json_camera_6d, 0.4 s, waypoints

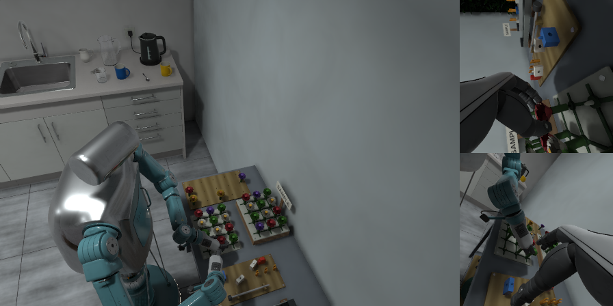R -63 473 1269, -4 51 86, 12 -85 51, 96, tips 15 -12 123, 21 106 124, 4 106 125. L -45 423 1493, 44 6 90, -81 -42 42, 38, tips 14 -19 125, 21 -72 126, 4 -70 125. Base. Camera 1424, 6 -71 -70
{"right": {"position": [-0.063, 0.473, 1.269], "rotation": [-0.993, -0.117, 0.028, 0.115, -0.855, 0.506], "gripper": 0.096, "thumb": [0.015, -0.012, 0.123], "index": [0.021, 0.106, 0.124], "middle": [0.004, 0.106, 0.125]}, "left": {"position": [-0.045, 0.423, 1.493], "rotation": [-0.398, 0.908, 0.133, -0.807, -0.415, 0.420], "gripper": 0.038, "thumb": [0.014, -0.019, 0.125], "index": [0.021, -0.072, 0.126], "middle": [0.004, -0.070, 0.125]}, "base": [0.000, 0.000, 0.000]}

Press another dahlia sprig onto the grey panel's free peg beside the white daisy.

{"right": {"position": [-0.062, 0.473, 1.269], "rotation": [-0.991, -0.132, 0.034, 0.131, -0.855, 0.502], "gripper": 0.096, "thumb": [0.015, -0.012, 0.123], "index": [0.021, 0.106, 0.124], "middle": [0.004, 0.106, 0.125]}, "left": {"position": [-0.045, 0.423, 1.493], "rotation": [-0.397, 0.908, 0.133, -0.807, -0.415, 0.421], "gripper": 0.042, "thumb": [0.014, -0.016, 0.125], "index": [0.021, -0.075, 0.126], "middle": [0.004, -0.073, 0.125]}, "base": [0.000, 0.000, 0.000]}
